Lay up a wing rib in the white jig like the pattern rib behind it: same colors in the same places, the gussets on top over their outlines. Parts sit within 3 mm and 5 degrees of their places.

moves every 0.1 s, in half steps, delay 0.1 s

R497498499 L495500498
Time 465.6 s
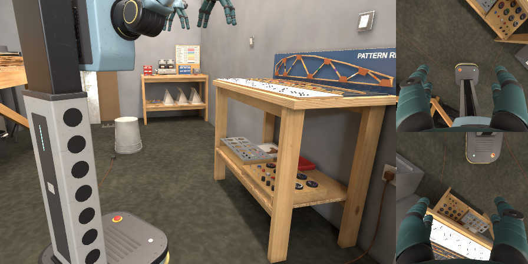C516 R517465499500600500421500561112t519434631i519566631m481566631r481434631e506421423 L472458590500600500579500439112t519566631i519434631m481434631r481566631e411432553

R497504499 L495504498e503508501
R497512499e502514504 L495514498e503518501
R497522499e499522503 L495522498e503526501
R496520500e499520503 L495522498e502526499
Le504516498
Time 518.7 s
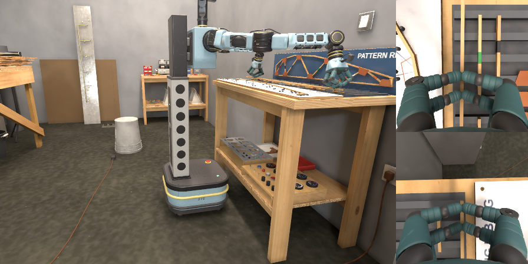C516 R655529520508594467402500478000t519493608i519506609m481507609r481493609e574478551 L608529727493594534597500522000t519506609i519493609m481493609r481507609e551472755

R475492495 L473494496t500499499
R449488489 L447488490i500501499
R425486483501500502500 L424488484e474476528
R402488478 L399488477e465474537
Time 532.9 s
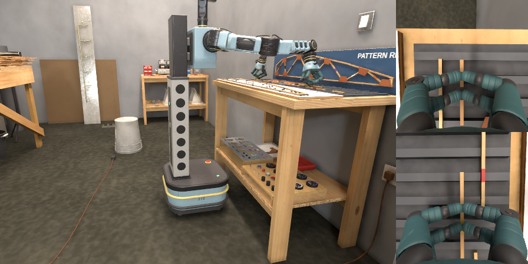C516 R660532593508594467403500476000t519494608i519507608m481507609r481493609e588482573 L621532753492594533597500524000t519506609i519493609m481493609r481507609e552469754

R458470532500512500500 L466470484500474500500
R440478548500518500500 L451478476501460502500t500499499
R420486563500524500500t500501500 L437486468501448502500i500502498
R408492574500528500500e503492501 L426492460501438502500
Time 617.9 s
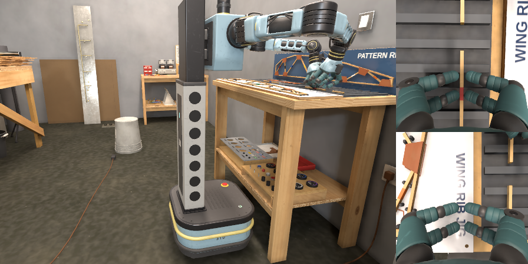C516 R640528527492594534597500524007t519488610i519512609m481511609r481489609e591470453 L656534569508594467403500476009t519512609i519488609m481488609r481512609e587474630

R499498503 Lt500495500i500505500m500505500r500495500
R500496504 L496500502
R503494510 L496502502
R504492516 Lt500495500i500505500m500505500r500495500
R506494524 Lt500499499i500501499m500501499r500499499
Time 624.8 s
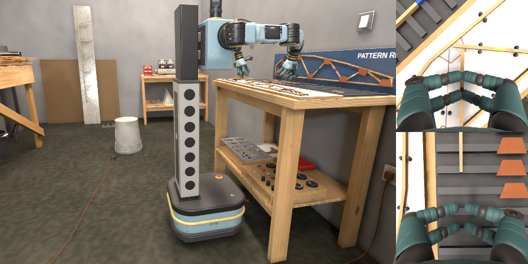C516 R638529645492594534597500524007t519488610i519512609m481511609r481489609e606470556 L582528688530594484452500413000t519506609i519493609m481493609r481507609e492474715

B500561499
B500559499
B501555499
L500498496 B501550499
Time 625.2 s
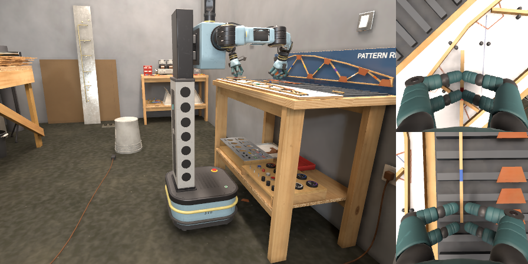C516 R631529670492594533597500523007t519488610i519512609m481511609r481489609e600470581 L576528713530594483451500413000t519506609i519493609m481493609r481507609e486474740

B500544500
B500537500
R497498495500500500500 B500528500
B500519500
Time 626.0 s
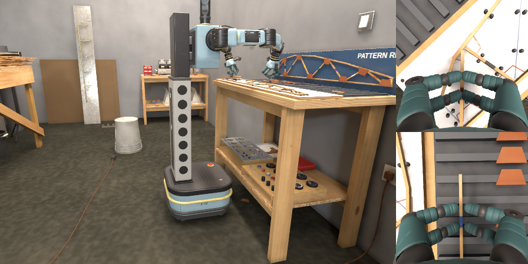C516 R627529690492594533597500523007t519488610i519512609m481511609r481489609e594470605 L572528733530594483451500413000t519506609i519493609m481493609r481507609e481474764

hold
hold
hold
hold
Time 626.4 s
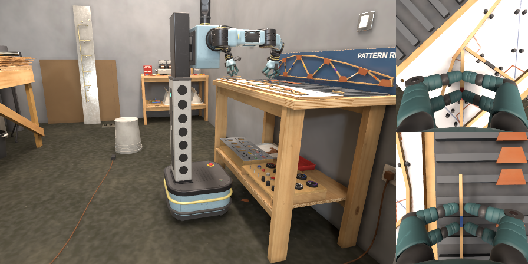C516 R627529691492594533597500523007t519488610i519512609m481511609r481489609e594470605 L571528734530594483451500413000t519506609i519493609m481493609r481507609e481474764

hold
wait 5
R497498499 Li500501499
hold
hold
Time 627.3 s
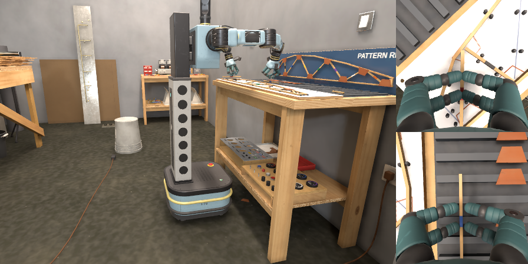C516 R627529691492594533597500523007t519488610i519512609m481511609r481489609e594470605 L571528734530594483451500413000t519506609i519493609m481493609r481507609e481474764

hold
hold
R498504496 L498506496501498502500
R497510495 L495516496
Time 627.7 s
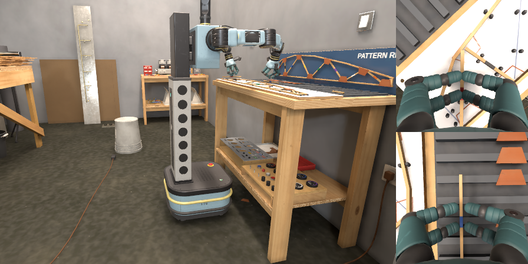C516 R627529691492594533597500523007t519488610i519512609m481511609r481489609e594470605 L571528734530594483451500413000t519506609i519493609m481493609r481507609e481474764

R497514495 L495520496501498502500t500500499
R495514496 L495520496
R495512496 L498514496i500502499
R495510496 L500510496t500499500
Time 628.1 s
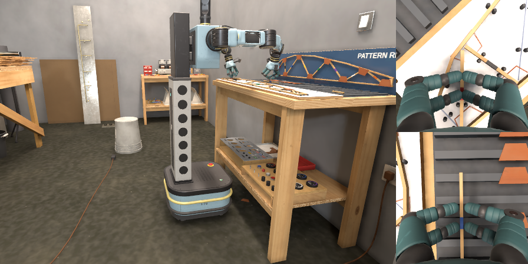C516 R626531690492594533597500523007t519488610i519512609m481511609r481489609e594471605 L571531734530594484452500412000t519507608i519493609m481493609r481507609e481474764

R498508496 L503506496i500502499
R498508496 L503504496t500498500i500502499
R499506498 L503502496
R498506496
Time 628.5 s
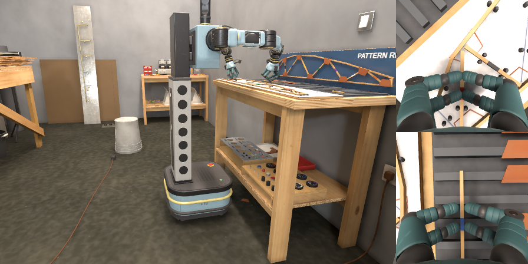C516 R626533690492594533597500523007t519488610i519512609m481511609r481489609e594472604 L572533733529594484452500412000t519506609i519493609m481493609r481507609e482474764

hold
Lt500499499
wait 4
L499500498
Lt500500499
hold
hold
Li500501499
Rt500506500i500495500m500495500r500505500 Lm500502499r500498499
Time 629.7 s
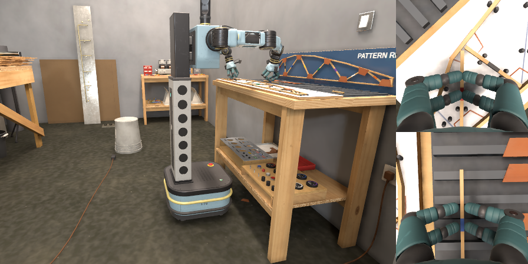C516 R626534690492594533597500523007t519488610i519512609m481511609r481489609e594472604 L572533733529594484452500412000t519507608i519494609m481493609r481507609e483474765

R497500499 L499498498t500502500i500498499m500499499r500501499
Ri500495500m500495500r500505500 L499494498t500505501i500495500m500496500r500504500
R499502498t500501499i500499499m500499499r500501499 L499490498m500495500r500505500
Rt500503498i500497498m500497498r500503498 L499484498i500496501
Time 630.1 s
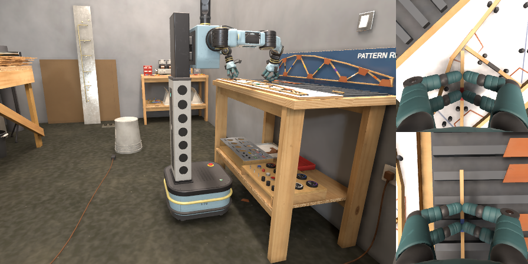C516 R626534690492594533597500523000t519493610i519507610m481507609r481493609e594473605 L572533733529594484452500412003t519510609i519491608m481491609r481509609e483474765

R498500496t500504497i500495497m500496497r500504497 L497478499
R498498496 L498478501
R498496496t500501499i500498499m500498499r500502499 L499480503499500498500
R499492498t500501499 L500486504498500496500
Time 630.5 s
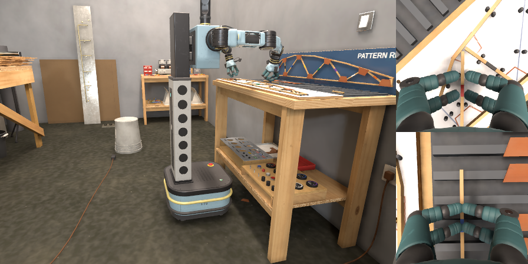C516 R626534690492594533597500523000t519495609i519506609m481507609r481493609e594473604 L572530734530594484452500412007t519512609i519488609m481488609r481512609e482474764

R497486499 L499492507498500496500
R491476500500496500500 L500496509498500496500
R478468501500490500500t500501499 L498498510498500496500
R454466507500480500500 L498498510498500496500
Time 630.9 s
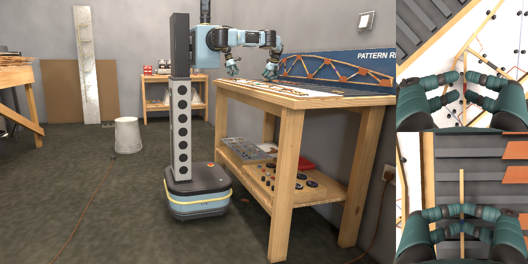C516 R626532690492594533597500524000t519494609i519507609m481507609r481493609e594472604 L572528735531593483452500412007t519512609i519488609m481488609r481512609e481474764

R422472512500468500500 L498498508497500495500
R390482518500454500500 L499498507
R366490524500444500500 L499498507498500496500
R349496526501436502500t500501499 L500498509500500496500
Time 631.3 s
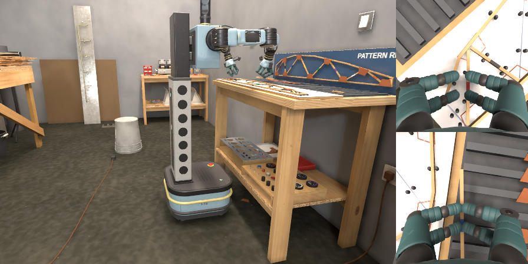C516 R612528693486594531591499542000t519494609i519507609m481507609r481493609e595469603 L572528737534592481452500412007t519512609i519488609m481488609r481512609e479474763

R342500528501434502500 L500496509499500494500
R345502524501434502500 L500496509
R359504521501440502500 L499498507498500496500
R384504517499450503500i500499498e482502543 L499498507
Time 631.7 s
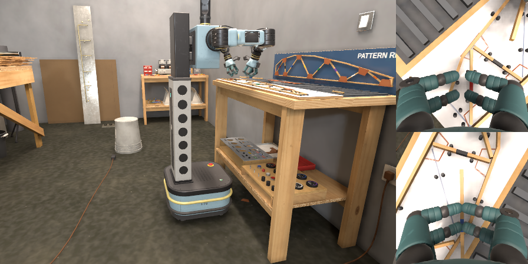C516 R587528697476594524569499572000t519494609i519507609m481507609r481493609e594470607 L572528739536591481452500412007t519512609i519488609m481488609r481512609e477474763

R415502511498464501500 L499498503499500498500
R446500506500478500500i500499499 L498498501
R473500501500488500500
L499498498
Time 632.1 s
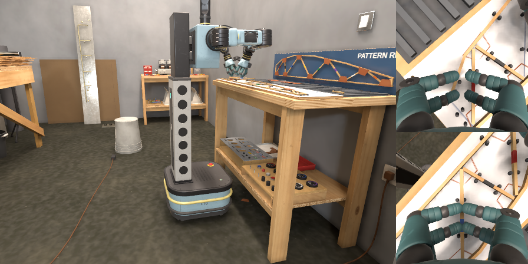C516 R574528700472594518553500585000t519494609i519507608m481507609r481493609e591469613 L572528740537591480452500412007t519512609i519488609m481488609r481512609e477474763

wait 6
Ri500498499
hold
hold
R499508498
R501516497499500498500
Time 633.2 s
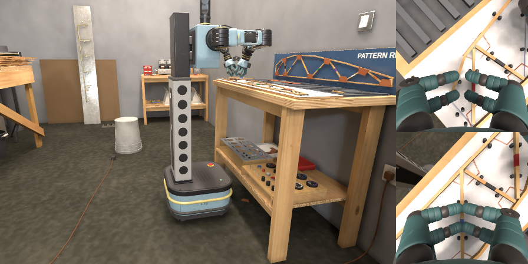C516 R573528700471594518552500585000t519494609i519507608m481507609r481493609e591470613 L572528740537591480452500412007t519512609i519488609m481488609r481512609e477474763

R501520497
R501518497
R499512498
R496508500
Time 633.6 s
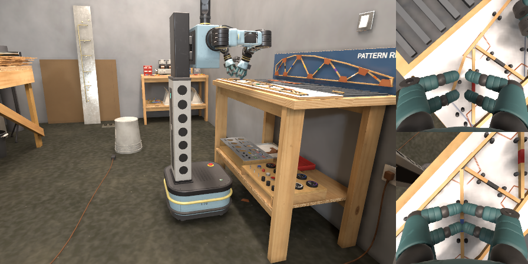C516 R573531700472594517552500585000t519494609i519507608m481507609r481493609e591471614 L572528740537591480452500412007t519512609i519488609m481488609r481512609e477474763

R494502501
R492502502
R494502501
R495504498
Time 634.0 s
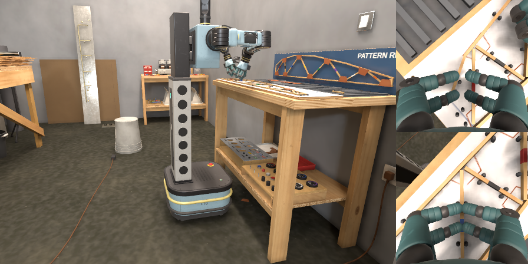C516 R573532700472594517552500585000t519494609i519507608m481507609r481493609e590471614 L572528740537591480452500412007t519512609i519488609m481488609r481512609e477474763

R498504496
R502502495
hold
hold
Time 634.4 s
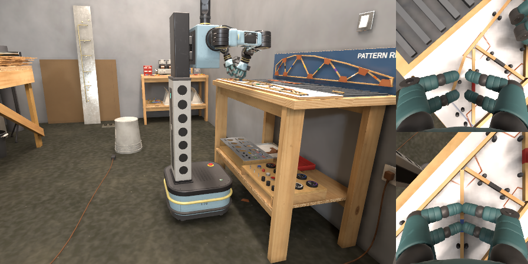C516 R573533700472594517552500585000t519494609i519507608m481507609r481493609e591472614 L572528740537591480452500412007t519512609i519488609m481488609r481512609e477474763

hold
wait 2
R499498498t500500499i500499499 L505498497500498500500t500510500i500490500m500490500r500510500
R499496498t500497500i500502500m500501500r500499500 L512496496500496500500
R499490498t500495500i500505500m500504500r500496500 L527494495500492500500i500491500m500491500r500509500
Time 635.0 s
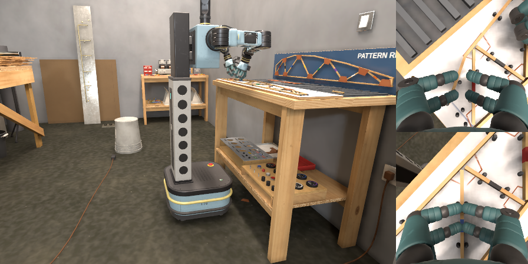C516 R573533700472594517552500585000t519494608i519507608m481507609r481493609e591472614 L573528740537591480452500412016t519516609i519485609m481485609r481515609e477474763

R499484498500502500500t500494501i500505501m500505500r500495500 L540492494500488500500
R506478494500506500500t500496501 L554492496499484498500
R518472491500514500500t500499500 L562494494499482498500
R537474485500528500500 L567496494502482499500
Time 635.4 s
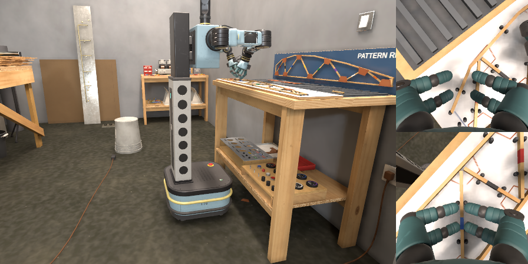C516 R573531700472594518554500584008t519488609i519512609m481511609r481489609e591471614 L580527739538591482459500409028t519522609i519478609m481478609r481522609e483473765

R557480479501542502500 L569498493502480499500
R576488473503556501500 L570498495502480499500
R590494468504566503500 L570498495501480497500
R598496463503572501500 L570496495501480497500
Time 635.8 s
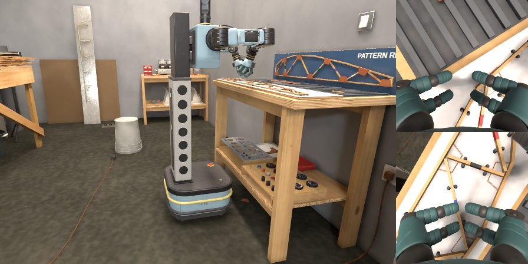C516 R583528697477594525573500569008t519488609i519512609m481512609r481488609e593469608 L592527739539591487469500405028t519522609i519478609m481478609r481522609e495472767

R602498461503572501500 L569496493501480497500
R604498461503574501500 L569498493502480499500
R604498461503574501500e507484453 L569498493500480500500e571486494
R604498458503574501500e505482459 L568498495502480499500
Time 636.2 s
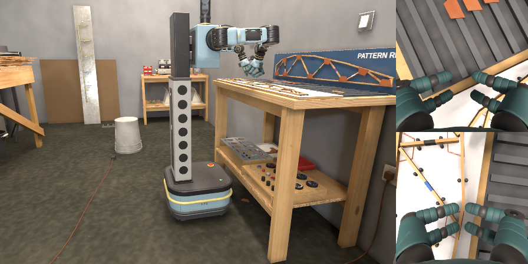C516 R601527691488593534595500533008t519488609i519512609m481512609r481488609e596467598 L604527738541591491480500402028t519522609i519478609m481478609r481522609e507471767

R604498456504574500500 L568496495501480497500
R604498456504572498500 L568496495501480497500
R604498453504574498500 L568496495501480497500
R604498453504574498500 L570498495502480499500
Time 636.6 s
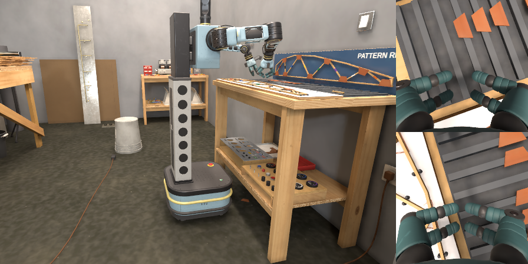C516 R619527684503593537600501491008t519488609i519512609m481512609r481488609e597464591 L615527738542591496491500400028t519522609i519478609m481478609r481522609e519469765

R603498452504574498500 L568498495502480499500
R602498450504574498500 L568498495502480499500
R602498448503574496500 L568498495501480497500
R602498448503574496500 L567498494501480497500
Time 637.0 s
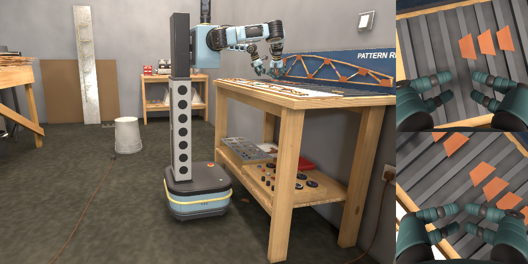C516 R637527676519592534587501450008t519488609i519512609m481512609r481488609e597463588 L627527737542591501503500400028t519522609i519478609m481478609r481522609e530468761

R601498446501574497500 L567498494501480497500
R601500446501574497500 L567500494502480499500
R598504445500572496500 L567504494500482500500
R589506450502568495500 L562506497501482497500
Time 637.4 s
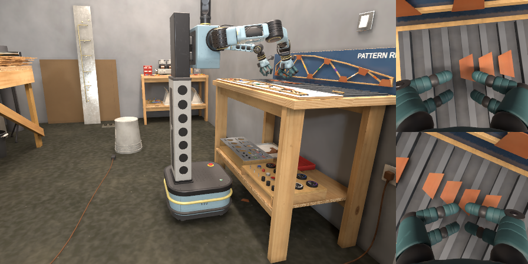C516 R655527668532592524558501419008t519488609i519512609m481512609r481488609e597462589 L639527737541591506514500401028t519522609i519478609m481478609r481522609e541468755

R578506454500560496500 L554506496501484497500
R556506465500546496500 L539504497501488497500
R537504476500532496500 L526504498502492499500
R518502486 L513502500
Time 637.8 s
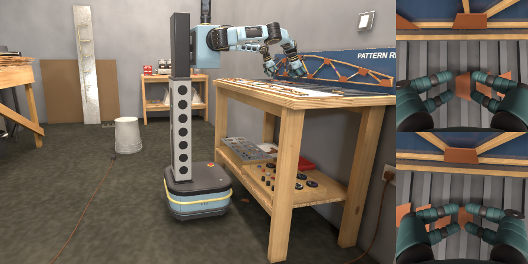C516 R668529660540591513529501404008t519488609i519512609m481512609r481488609e596465595 L648528736541591509522499403028t519522609i519478609m481478609r481522609e549469747

R505500493
R500500496500502500500
hold
hold
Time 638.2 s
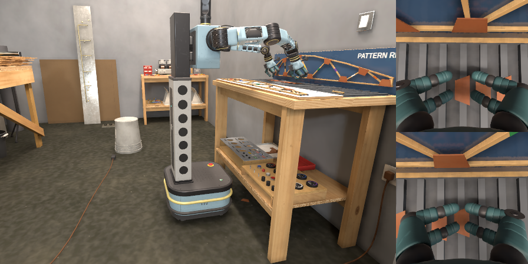C516 R669529659541591510524501403008t519488609i519512609m481512609r481488609e596465597 L649528737541591510524500403028t519522609i519478609m481478609r481522609e551470746

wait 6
R497506499t500490500i500510500m500510500r500490500 L496506497
R497514499499500498500 L496514497
R497520499 L495520496
R497520499 L496520497
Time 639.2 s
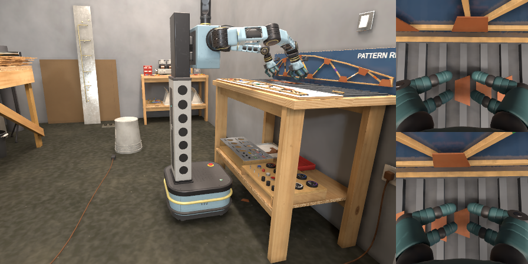C516 R669530659541591510524501403020t519482609i519518609m481518609r481482609e596466597 L649529737541591510523500403028t519522609i519478609m481478609r481522609e551470746

R497516499 L498520496
R495514498 L498516496
R495512498500500500500 L498514496
R496508497 L496510497
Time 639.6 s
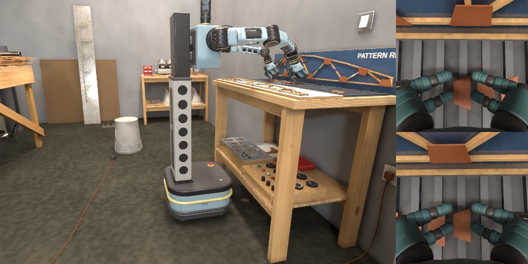C516 R669533660541591510524500403027t519478609i519522609m481522609r481478609e596468598 L649533736541591510523500403028t519522609i519478609m481478609r481522609e551471745

hold
hold
R497500499
hold
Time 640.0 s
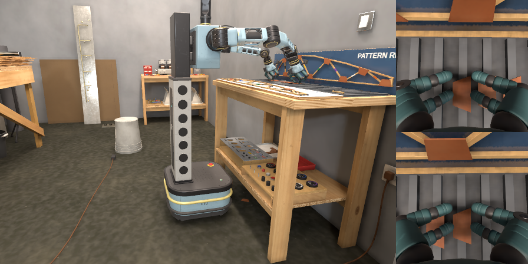C516 R669535660541591510524500403027t519478609i519522609m481522609r481478609e596468598 L649535736541591510523500403028t519522609i519478609m481478609r481522609e551472745

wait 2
R496500497t500505500i500495500m500495500r500505500 Lt500495500i500505500m500505500r500495500
L499500498
Ri500495500m500495500r500505500 Lt500495500i500505500m500505500r500495500
R498498496t500505500i500495500m500495500r500505500 L499498498t500495500i500505500m500505500r500501500
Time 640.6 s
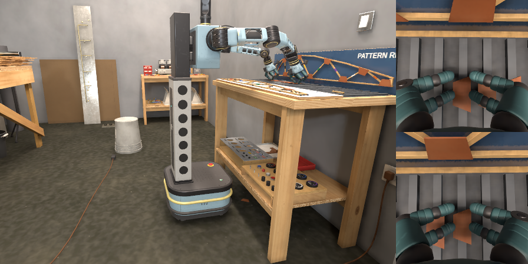C516 R669535660541591510524500403020t519482609i519518609m481518609r481482609e596468598 L649535736541591510523500403020t519518609i519482609m481481609r481519609e551472745

R499498498t500503501i500497500m500499500r500501500 L497498499t500495500i500505500m500501500r500501500
R499496498t500501499i500498498m500497498r500503498 L499496498t500499499i500502499m500503499r500497499
R499490498t500501498i500497497m500494496r500506496 L499488498t500499498i500503497m500504497r500493497
R496480497t500502497i500495496m500492495r500508495 L496478497499498498500t500499497i500504496m500507495r500491495
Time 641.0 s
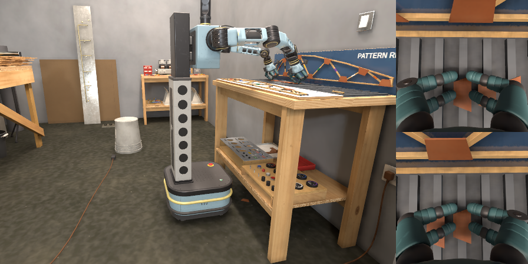C516 R669534660541591510524500403013t519485609i519515609m481518610r481482610e596468598 L649534736541591510523500403012t519514609i519486609m481483609r481519609e552472745

R489466492500494500500 L491466491499492498500
R478460484500488500500t500501499e503466467 L482460483500486500500
R460462472500474500500 L467464468500472500500
R441472457500460500500 L451472451500458500500
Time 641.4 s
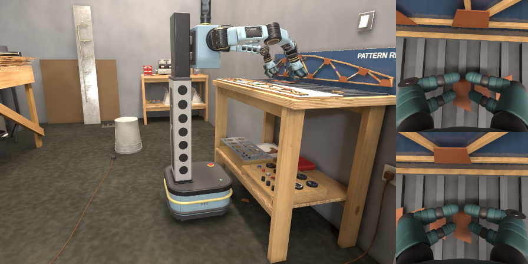C516 R667529659541591511528500404007t519487606i519511605m481518610r481482610e596465595 L647529735541591512528500404007t519513606i519489605m481482609r481518609e551470746

R420484443500446500500 L434484436500442500500e501474497
R404492435501438502500 L422490426501432502500e508476489
R395498431499434503500 L416496420501428502500e516478480
R393498428499430503500 L413498417501426502500e525482471
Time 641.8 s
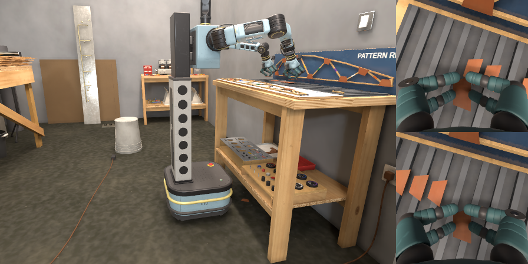C516 R655527650537590523555499416007t519487606i519510605m481518610r481482610e596458577 L637527725535590524557499418007t519513606i519490605m481482609r481518609e549465747

R393498428499430503500 L412500416501424502500
R391500427499430503500 L409500415499424503500
R391500427499430503500 L408500413499424503500
R391500427499428503500 L408500413499424503500
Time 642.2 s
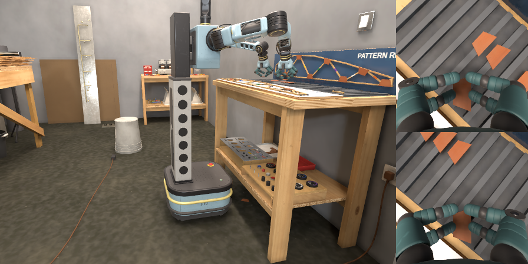C516 R637527638525590535583499444007t519487606i519510605m481518610r481482610e590458555 L622526711522591536586499449007t519513606i519490605m481482609r481518609e553463743

R390502425499428503500 L407502411501422502500
R390504425499430503500 L407502411501424502500
R397504430499436503500e436522427 L414504415499430503500e534502448
R408504438499442503500e442518443 L424504425499438503500e528492451
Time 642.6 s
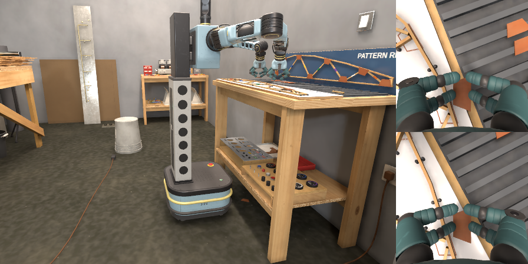C516 R619527626510590542598499480007t519487606i519510605m481518610r481482610e580463538 L607527697505591542600498491007t519513606i519490605m481482609r481518609e558463736

R429504452499454503500 L440504443499452503500e520482460
R451504467499468503500 L457504462499466503500e512480471
R472502481 L475502479499480503500e508486480
R486500494499492503500 Le505496488
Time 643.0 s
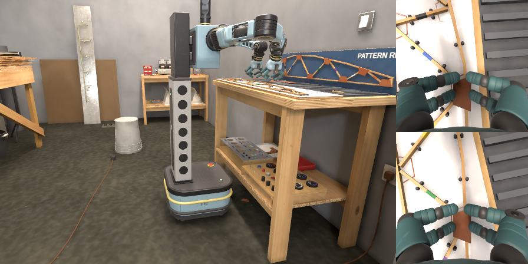C516 R607528618499590543600499505007t519487606i519510605m481518610r481482610e571465530 L597527688494591542599499517007t519513606i519490605m481482609r481518609e562461729

R495500498
R498500501498498501500
hold
hold
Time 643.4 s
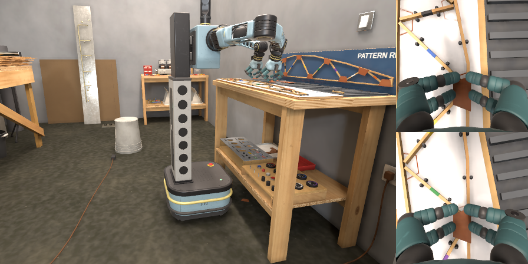C516 R606528618497591542600500507007t519487606i519510605m481518610r481482610e570466529 L597528687492591541598500520007t519513606i519490605m481482609r481518609e562460728

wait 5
R497498504
L497500504
hold
hold
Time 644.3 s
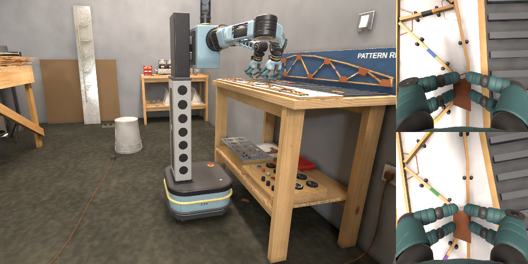C516 R607528618497591542600500507007t519487606i519510605m481518610r481482610e571466529 L597528687492591541598500519007t519513606i519490605m481482609r481518609e562460728

L498500501
hold
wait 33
R497508506 L496508505497500499500
R496514509497500499500 L494514510
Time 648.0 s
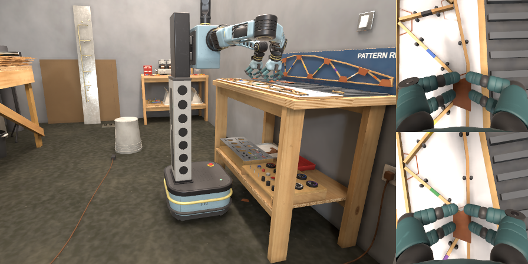C516 R607528618497591542600500507007t519487606i519510605m481518610r481482610e571466529 L597528687492591541598500519007t519513606i519490605m481482609r481518609e562461728

R496518509 L494518510497500499500
R497516506 L497516506
R497512504 L496514502
R498510501 L498510501
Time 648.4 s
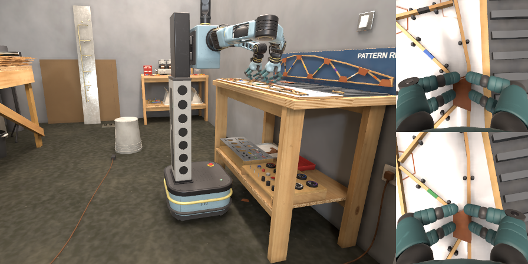C516 R606531619497591541600500507007t519487606i519510605m481518610r481482610e572466530 L596531688492591540598500519007t519513606i519490605m481482609r481518609e562462730

L498508501
R498504501
hold
Lr500492496
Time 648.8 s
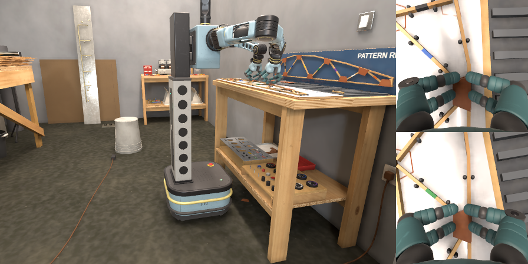C516 R606532619497591541600500507007t519487606i519510605m481518609r481482610e572466531 L596532688492591540598500519007t519513606i519490605m481482610r481518609e562462729

hold
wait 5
Ri500501500
Rt500498501i500503501m500496497r500505496 Lt500502501i500497501m500505496r500495497
Rt500493502i500509503m500502499r500499498 Lt500508502i500491503m500499498r500501499
